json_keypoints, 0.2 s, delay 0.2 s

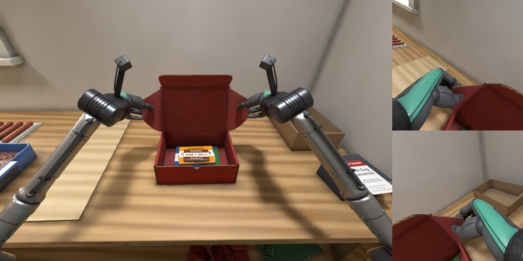R 664 -166 1049, 61 57 -56, 68 -73 -1, 0, tips 15 38 124, 20 49 124, 5 52 124, -13 53 122, -28 52 109. L 661 137 1049, 60 -58 -55, -68 -73 2, 0, tips 15 -40 124, 24 -51 125, 3 -53 125, -13 -55 122, -29 -53 109. Base. Head -1 27. Camera 149 -2 1310, 82 -2 -57, -3 -100 0
{"right": {"points": [591.5, -234.0, 1116.2, 657.6, -158.8, 1049.4, 671.1, -173.5, 1049.2], "thumb": [14.8, 37.7, 123.7], "index": [19.9, 49.4, 124.0], "middle": [4.8, 51.5, 124.4], "ring": [-13.5, 53.1, 122.4], "little": [-28.5, 51.6, 108.7]}, "left": {"points": [589.1, 206.0, 1115.0, 654.6, 129.3, 1049.2, 668.3, 143.9, 1048.8], "thumb": [15.0, -39.5, 124.3], "index": [24.0, -50.6, 125.2], "middle": [3.3, -53.2, 124.8], "ring": [-12.5, -55.0, 121.9], "little": [-28.6, -52.7, 109.4]}, "base": [0.0, 0.0, 0.000], "head": [-0.026, 0.479]}

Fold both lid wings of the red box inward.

{"right": {"points": [560.6, -198.1, 1115.6, 645.6, -144.5, 1049.2, 654.6, -162.9, 1049.1], "thumb": [19.1, 67.6, 109.8], "index": [19.9, 36.3, 118.0], "middle": [4.5, 45.4, 121.2], "ring": [-11.4, 45.1, 118.4], "little": [-24.6, 51.3, 108.2]}, "left": {"points": [557.6, 168.4, 1117.6, 641.9, 114.1, 1051.0, 650.9, 132.2, 1050.6], "thumb": [19.0, -71.0, 108.3], "index": [18.9, -34.1, 117.1], "middle": [4.9, -46.0, 120.3], "ring": [-11.7, -48.7, 119.0], "little": [-24.4, -50.6, 108.4]}, "base": [0.0, 0.1, 0.000], "head": [-0.025, 0.481]}
